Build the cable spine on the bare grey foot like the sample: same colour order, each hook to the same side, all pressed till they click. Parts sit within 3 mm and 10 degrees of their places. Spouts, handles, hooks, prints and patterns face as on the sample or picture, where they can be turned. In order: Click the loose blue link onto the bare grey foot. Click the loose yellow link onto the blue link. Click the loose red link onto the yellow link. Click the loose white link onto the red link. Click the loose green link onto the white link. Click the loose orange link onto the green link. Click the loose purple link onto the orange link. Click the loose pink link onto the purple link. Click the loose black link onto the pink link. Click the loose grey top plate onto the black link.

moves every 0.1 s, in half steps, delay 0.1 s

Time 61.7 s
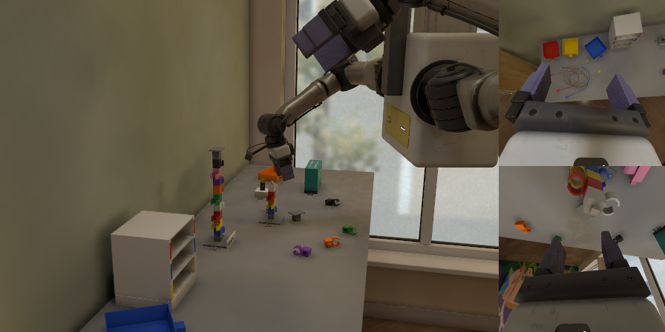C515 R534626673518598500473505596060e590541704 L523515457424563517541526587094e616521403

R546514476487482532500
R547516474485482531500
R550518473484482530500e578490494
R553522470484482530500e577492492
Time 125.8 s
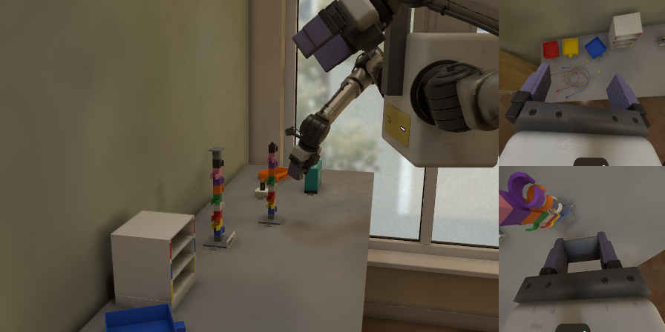C515 R540618680473590533566493575049e612532704 L523515457424563517541526587094e616521403

R468394500498470499500e547484491
R460400499498470499500
R444412499496468500500
R434428499492468503500
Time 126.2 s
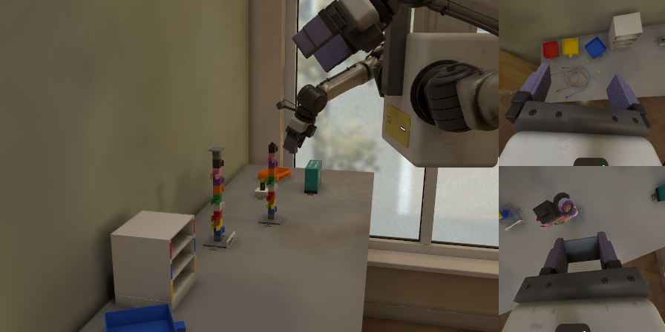C515 R533596680468591525548493587049e618530703 L523515457424563517541526587094e616521403

R432454498491470505500
R441482498494474504500
R460502499496482505500
R478512500497488503500
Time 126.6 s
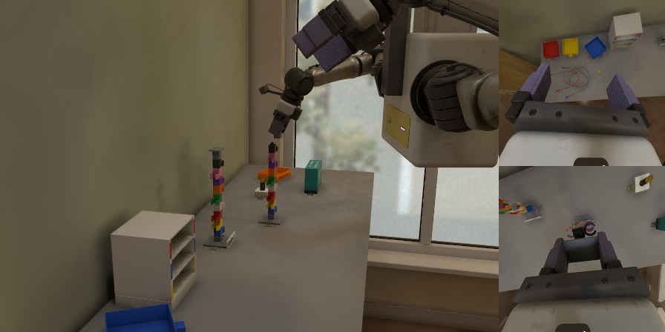C515 R519588679461591512528499596049e612531704 L523515457424563517541526587094e616521403

R494512500497494501500
R498508499
hold
hold
